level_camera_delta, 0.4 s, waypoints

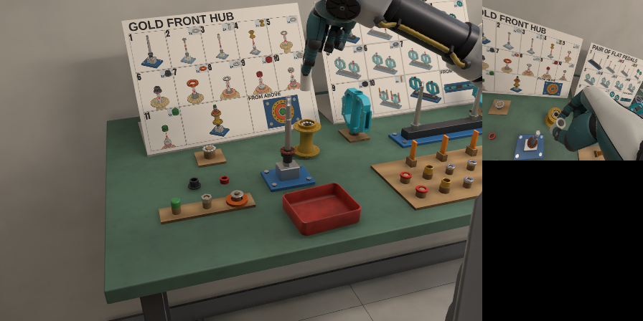R 105 237 744, -26 96 4, 15 0 99, 5, tips 15 32 124, 16 59 125, 7 45 63, -10 42 56, -22 41 51. Base. Camera 458, -2 50 87, 100 4 0

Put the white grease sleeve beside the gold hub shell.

R558564520500518500495t501512496i502488496m500500500r500502499l500500500 B500500500
